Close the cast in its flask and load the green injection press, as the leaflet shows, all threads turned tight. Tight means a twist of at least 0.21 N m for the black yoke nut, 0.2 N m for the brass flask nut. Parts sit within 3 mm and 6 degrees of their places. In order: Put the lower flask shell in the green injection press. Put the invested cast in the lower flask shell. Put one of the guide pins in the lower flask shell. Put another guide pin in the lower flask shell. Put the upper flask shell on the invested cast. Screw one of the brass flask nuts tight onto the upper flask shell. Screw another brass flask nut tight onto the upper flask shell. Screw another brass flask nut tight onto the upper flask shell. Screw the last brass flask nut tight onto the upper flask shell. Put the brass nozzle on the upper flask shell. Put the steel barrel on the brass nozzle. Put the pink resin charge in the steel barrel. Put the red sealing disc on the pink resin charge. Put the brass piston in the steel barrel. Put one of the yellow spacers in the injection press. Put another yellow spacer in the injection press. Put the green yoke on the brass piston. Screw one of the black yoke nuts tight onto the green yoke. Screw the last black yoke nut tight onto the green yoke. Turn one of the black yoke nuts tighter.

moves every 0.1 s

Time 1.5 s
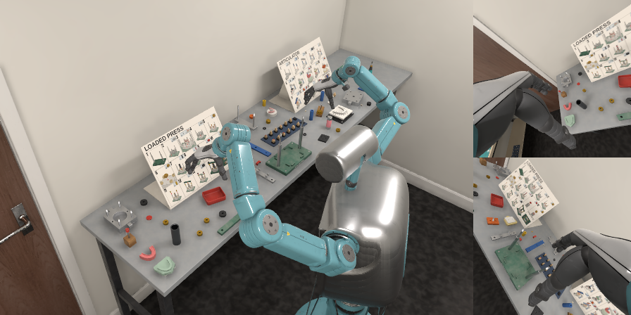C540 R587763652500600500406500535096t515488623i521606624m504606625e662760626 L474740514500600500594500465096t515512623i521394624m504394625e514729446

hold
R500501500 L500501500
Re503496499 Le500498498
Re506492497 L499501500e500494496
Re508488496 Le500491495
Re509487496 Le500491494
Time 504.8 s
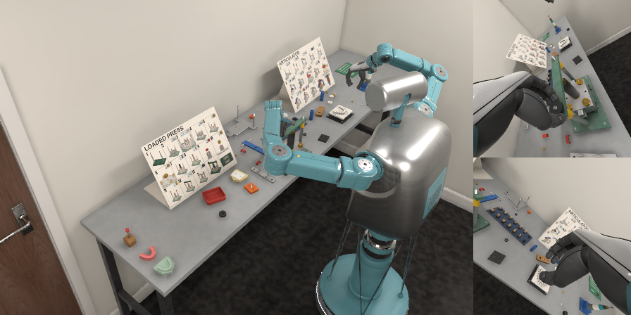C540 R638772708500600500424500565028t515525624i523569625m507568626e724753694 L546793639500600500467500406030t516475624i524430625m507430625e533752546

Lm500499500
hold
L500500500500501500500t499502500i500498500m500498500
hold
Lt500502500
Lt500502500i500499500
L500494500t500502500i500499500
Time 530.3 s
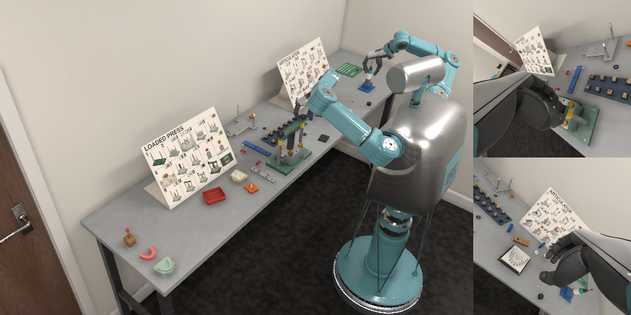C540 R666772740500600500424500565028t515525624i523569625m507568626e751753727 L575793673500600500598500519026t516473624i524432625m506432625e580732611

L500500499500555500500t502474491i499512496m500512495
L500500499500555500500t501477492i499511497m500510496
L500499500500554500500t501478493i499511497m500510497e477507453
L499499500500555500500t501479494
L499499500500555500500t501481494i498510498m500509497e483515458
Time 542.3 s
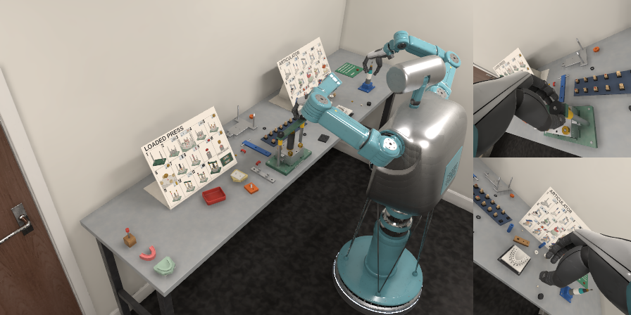C540 R666772740500600500424500565028t515525624i523569625m507568626e751753727 L575792672500600501600500501032t515476624i524429626m506429625e573734602

L502501500499445500500i499502500m500499501e528498542
L501501500499458500500t500499501i500502500m500501501e525495532
L500499501500477500500t501491498i500505499m500504499e516494517
L500500500500506500500t502478494i499511497m500510496e504488496
L500500499500534500500t503471489i498515495m500514494
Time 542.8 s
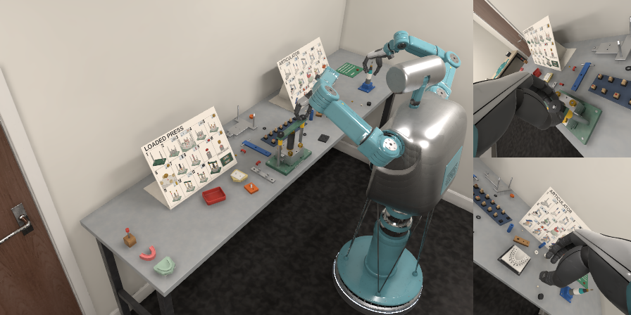C540 R666772740500600500424500565028t515525624i523569625m507568626e751753727 L575793673500600500593500537023t517470623i524433625m506432624e583732614

L500499498500550500500t501481494i498511497m500510497
L500499498500554500500t500484495i499509498
L499499499500555500500t499484495m500508498
L499499499500556500500t498485496i499508498
L499499499500556500500t498487496i499507498m500506498e477514452
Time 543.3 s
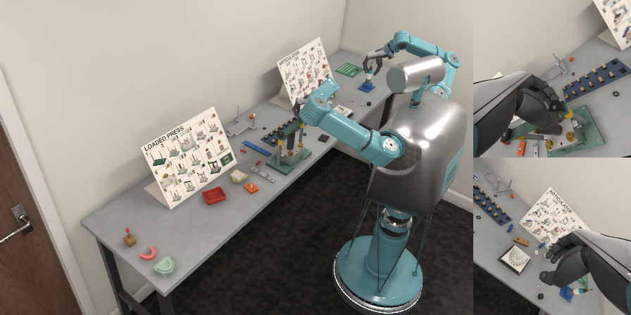C540 R666772740500600500424500565028t515525624i523569625m507568626e751754727 L575793672500600499583500444023t517471624i524433625m506432625e571732593

L499500499500556499500t498489497i499506499m500505498
L499500499501553499500t498491498i499505499
L499500500501550500500t498492498i499504499m500504499e489519472
L498500500501547500500t498494498m500504499
L498499500500546500500i500503499m500503499
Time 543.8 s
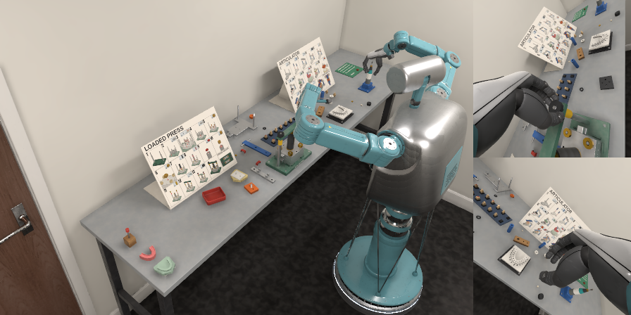C540 R666772740500600500424500565028t515525624i523569625m507568626e751753727 L575793672500600499506499400024t516471624i524433625m506432625e564741577

L498499501501545500500t498495499e492536504
L498499501501533499500t499498500i500501500m500501500
L498500501501516499500t500499500i500499500m500499500
L499500501500491500500t500501500i500499500m500498500
L500500500500468500500i500498500m500498500
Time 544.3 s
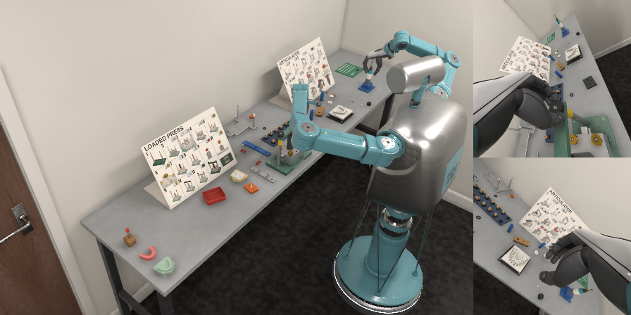C540 R666771740500600500424500565028t515525624i523569625m507568626e751753727 L574793672500600500482500402027t516473624i524432625m506430625e562750578

L501500500500455500500t500501500i499498500m500497500
L501500500500452500500i499498500m500499500
L501499500500451500500
L501499501501449500500m500501500
L501500501501446500500t499502500e513480534
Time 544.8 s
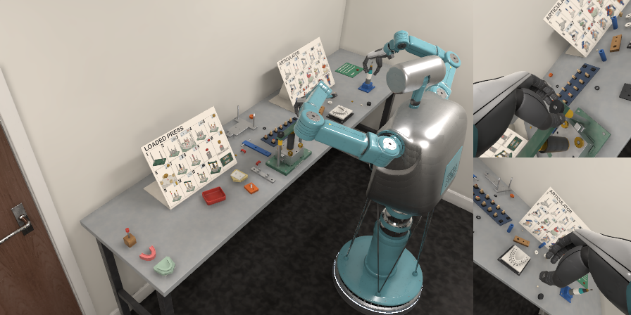C540 R666772740500600500424500565028t515525624i523569625m507568626e751753727 L575793672500600500564500423030t516474624i523429625m506429625e565740582

L501500501500445500500
L500499501500444500500t499503500
L501500501500444500500m500499500e523494549
L501501501500445500500e527491546
L501500501500445500500e530492544
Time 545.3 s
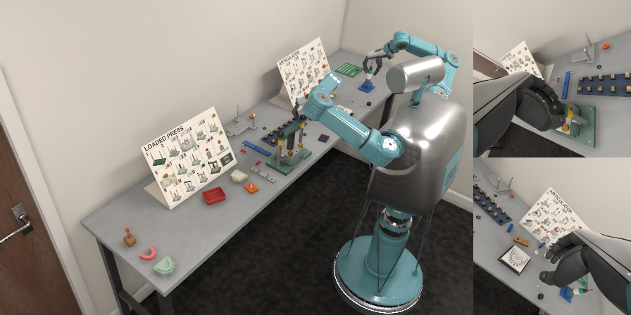C540 R666771740500600500424500565028t515525624i523569625m507568626e751754727 L575793672500600500599500513033t516477624i523429625m506429625e575734605

L501499501500451500500e528494536
L501501500499472500500
L500500500500491500500
L500500499500499500500
L500500500
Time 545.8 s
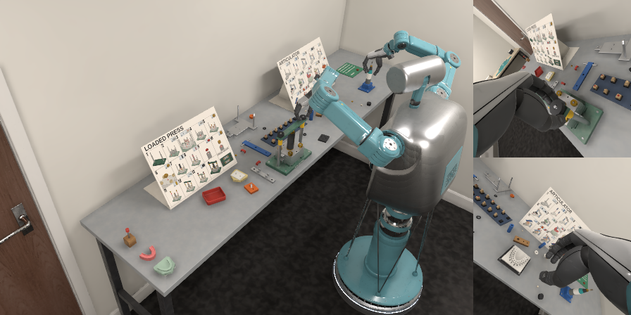C540 R666771740500600500424500565028t515525624i523569625m507568626e751753727 L575792672500600500588500547033t516477624i523429625m506429625e582733615

Lt500499500
L500501501500502500500t500496500i500504500m500504500
L500502500500504499500
L500501499500508499500t499496500i500504500m500504500
L501501499500513500500t499497500i500499500m500499500
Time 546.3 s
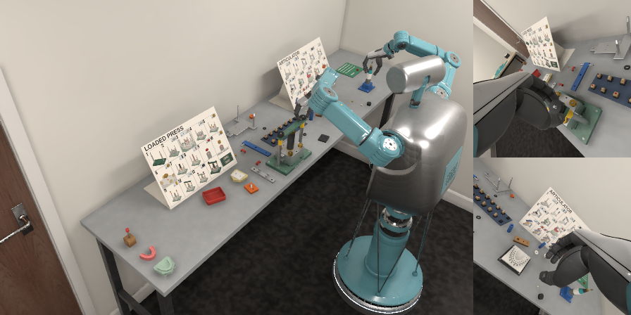C540 R666772740500600500424500565028t515525624i523569625m507568626e751753727 L575793672500600500592500539027t516474624i524432625m506432625e581733613

L501500500500517500500t500499500i500501500m500501500
L500500500500518500500t501484496i499509498m500508498
L500500500500518500500t503471489i498518495m500516494
L500500499500518500500i498516495m500514494e494495487
L500500499500518500500t502473490i498516495m499513495
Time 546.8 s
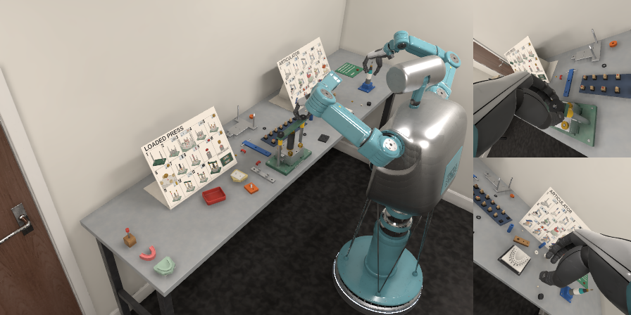C540 R666772740500600500424500565028t515525624i523569625m507568626e751753727 L575793672500600499600500507022t516471624i524433625m506434624e578731607

L500499500500518500500t502473490m499513495
L500499500500518499500t501475491m499512496
L500499500501518499500t501476491i498515496m500511496
L500500500501518500500t501477492i498514496m500510496
L500500500500518500500t501478492
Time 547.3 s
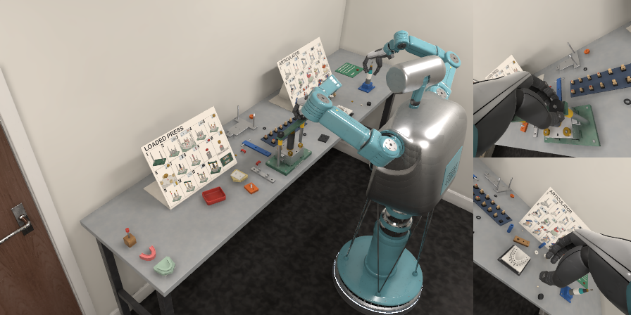C540 R666771740500600500424500565028t515525624i523569625m507568626e751753727 L575793672500600500597500474022t516471624i523433625m506434625e573731599

L500500500500518500500i499513496
L499500500500517500500t501479493m500509496e494500485
L499499500500517500500
L500499500500518500500t501480493m500509497
L500500500500518500500
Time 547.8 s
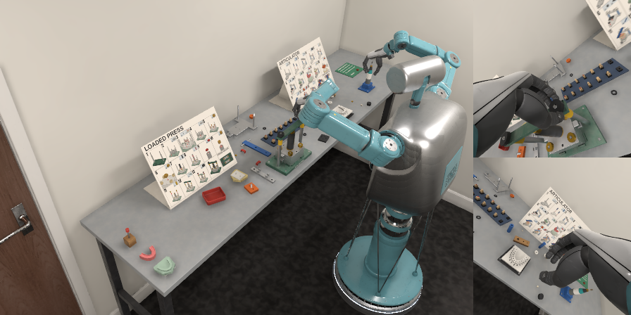C540 R666772740500600500424500565028t515525624i523569625m507568626e751753727 L575793672500600500583500445023t516471624i524433625m506435625e570732591

L499500500500518500500
L500499500500518500500
L500499500500518500500
L500500500500518500500
L499500500500517500500e496504488
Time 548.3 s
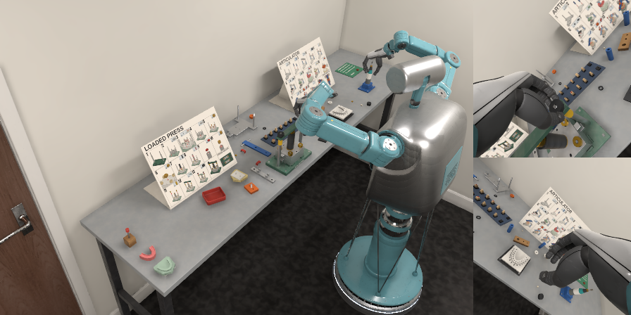C540 R666772740500600500424500565028t515525624i523569625m507568626e751753727 L575793672499600500561500421023t516471624i524433625m506435625e566736584

L499499500500517499500
L500499500500518499500
L500500500500518500500
L500500500500518500500
L500499500500518500500t500478493
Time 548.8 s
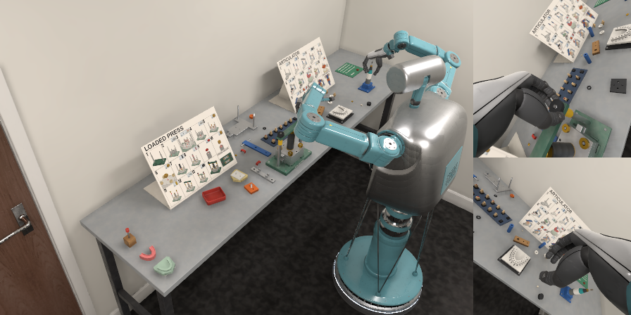C540 R666772740500600500424500565028t515525624i523569625m507568626e751753727 L574793672500600500533500406022t517472624i524433625m506435625e564739578

L500499500500518500500t500475491i498514496m500510496
L500500500500518500500t500472489i498516495m500511495
L500500501500518500500t501470489i498517495m500512495e498506497
L500500501500518500500
L500499501500518500500t500471489
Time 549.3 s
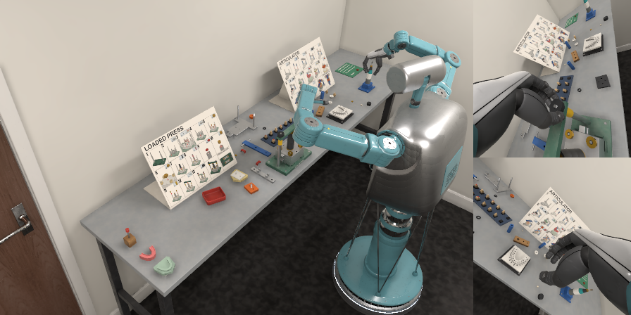C540 R666771740500600500424500565028t515525624i523569625m507568626e751753727 L574793672500600500501500400021t517471624i524433625m506436625e563743576

L501499501500515500500t500473490i497516495m500510496
L501500500500510500500
L501500500500507500500t500475490i498515495m500509496
L500499500500507500500t500475491
L501499500500507500500t500476491
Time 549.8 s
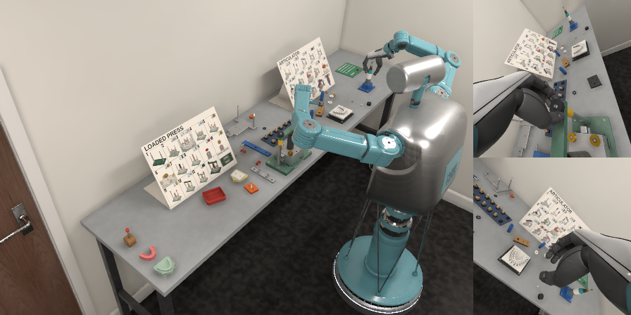C540 R666772740500600500424500565028t515525624i523569625m507568626e751753727 L574793672500600500484500401022t516471624i524433625m506436625e562746577

L501500500500506500500
L501500500500509500500
L501499501500514500500
L501499501500513500500
Lt499476491m500508497
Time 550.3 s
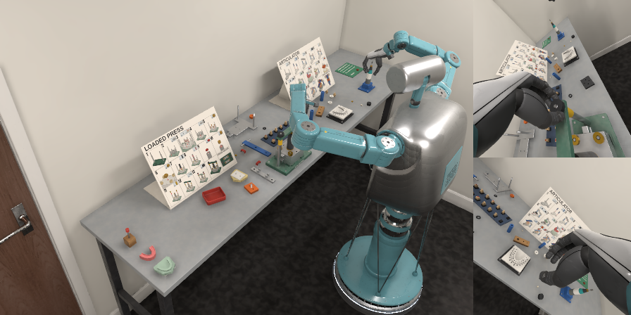C540 R666772740500600500424500565028t515525624i523569625m507568626e751753727 L574793672500600500468500405021t517471624i524433625m506436624e562749579

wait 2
Lt499484495i498509497m500505498
Lt500496499i500502499m500501499
Lt500501500i500499500m500499500
Lt500501500i501499500m500499500
Lt500501500i500498500m500498500
Lt500501500i500497500m500497500
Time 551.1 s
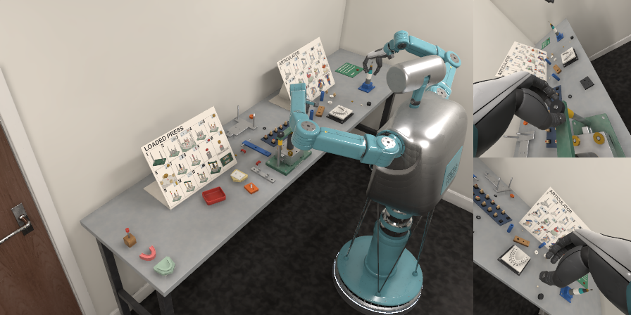C540 R666772740500600500424500565028t515525624i523569625m507568626e751753727 L574793672500600500467500406027t517475624i524431625m506434625e562749579

Lt500505500i500495500m500494500
Lt499505499i500498500
Lt498503500
Lm501499500
L500501499
hold
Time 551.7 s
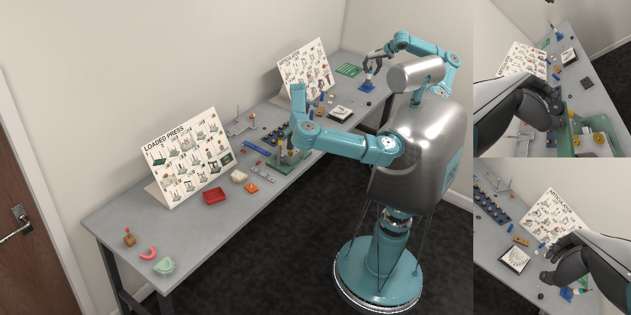C540 R666772740500600500424500565028t515525624i523569625m507568626e751753727 L574793672500600500467500406036t515479624i524428625m506429625e562749579

L501501499500494500500e501492498
L501501500500478500500
L501500500500463500500
L502500500500456500500
L501500500500454500500
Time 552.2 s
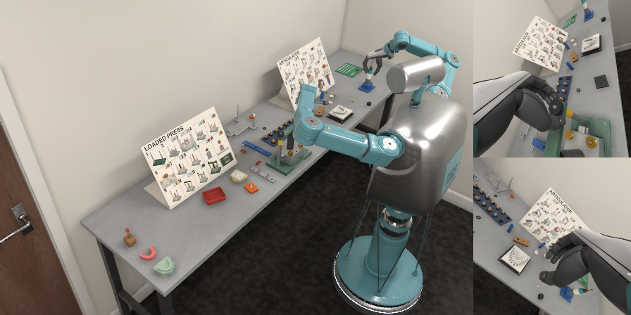C540 R666771740500600500424500565028t515525624i523569625m507568626e751753727 L575793672499600499511499401036t515479624i524428625m507429625e564741577

L501499500501454500500
L501499501501454500500e511480523
L501499501501454500500
L500499501500459500500
L500499501500476500500
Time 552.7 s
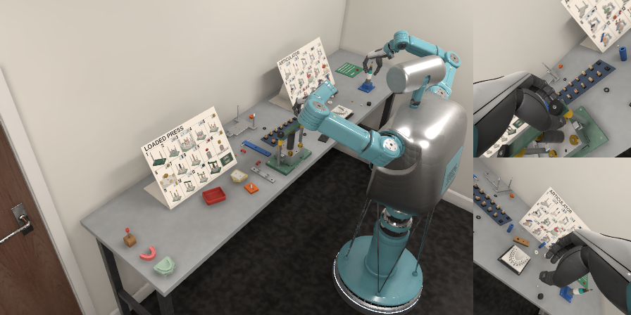C540 R666772740500600500424500565028t515525624i523569625m507568626e751753727 L575793672500600500579500439036t515479624i524428625m507429625e569732589

hold
L500500500500499500500
hold
Lt500498500i500501500
L500501499500501499500t500495500i500505500m500506501
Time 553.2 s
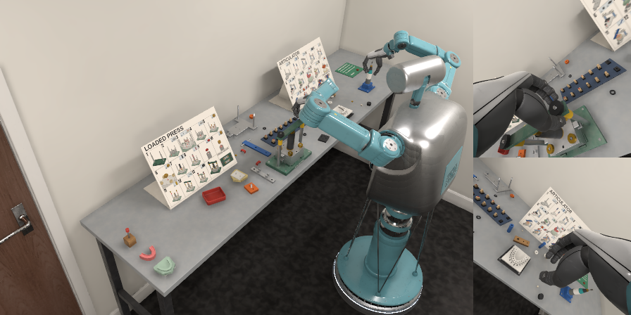C540 R666772740500600500424500565028t515525624i523569625m507568626e751753727 L575793672499600500583500445035t515478624i524428625m507429625e570732591

L500501499501503499500t500495500m500509501
L500500499501508499500t500495500i500505500m500505500e498499491
L501500499500513500500t500495500i499500500m500499499
L501500499500517500500t500498500i499501500m500504499
L500500499500518500500t501484495i498509497m499512496
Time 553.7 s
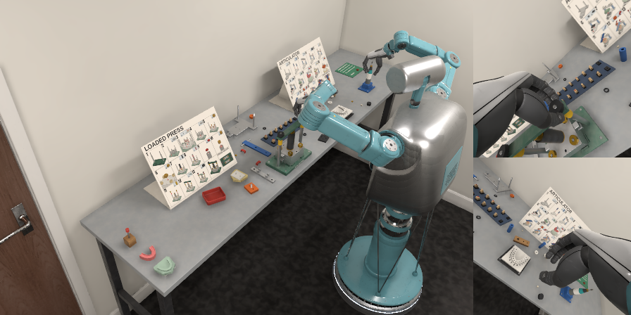C540 R666772740500600500424500565028t515525624i523569625m507568626e751754727 L575793672500600500573500431026t515473625i524431626m507432626e568732586

L499500499500518500500t502474490i498516495m499518493
L499500500500518500500t501472489i498516495m499517493
L500500500500518500500t500470488i498517495m499517493
L500500500500517500500t499467485i498518494m499518492
L500500500500514499500t497468486
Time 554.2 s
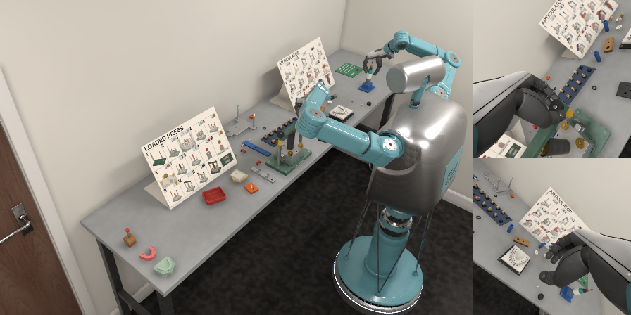C540 R666772740500600500424500565028t515525624i523569625m507568626e751754727 L575793672500600500548500412021t520471624i523433625m505435625e566737580

L500499500500510500500t496470487i498517494m501516493
L500499500500507500500t495472489i498516495m501515494
L500500500500507500500t494473489i499515495m501514494
L500500499500507500500t493474490e500499497
L500500500500506500500t493475490i499514496m500513495
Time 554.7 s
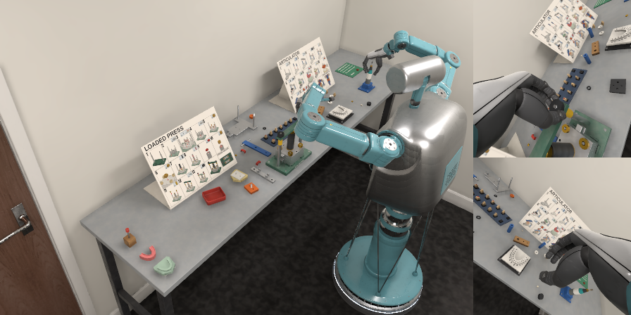C540 R666771740500600500424500565028t515525624i523569625m507568626e751753727 L574793672500600500535500406022t520471624i524433625m506435625e565738578

L500500500500506500500t492476491m500512495
L501500500500507499500i498513496
L502499500500507500500t500479492
L502499500500506500500t500479493m499510496
L502500500500506500500
